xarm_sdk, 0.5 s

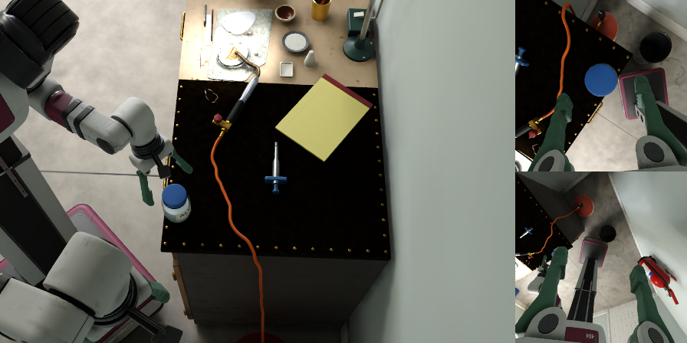R 535 12 1326, 0 0 -100, 0 -100 0, 100. L 223 284 887, 35 2 -94, 4 -100 0, 100. Camera 768 -8 2116, -31 34 -89, 69 73 3
right.set_servo_cartesian([535.4, 11.6, 1326.3, 180.0, 0.0, 0.0])
right.set_gripper_position(850)
left.set_servo_cartesian([223.5, 284.1, 886.5, -179.8, -20.3, 2.0])
left.set_gripper_position(850)

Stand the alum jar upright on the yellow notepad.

right.set_servo_cartesian([535.3, 11.7, 1326.3, 180.0, 0.0, 0.0])
left.set_servo_cartesian([231.9, 283.3, 856.0, -179.8, -20.3, 2.0])
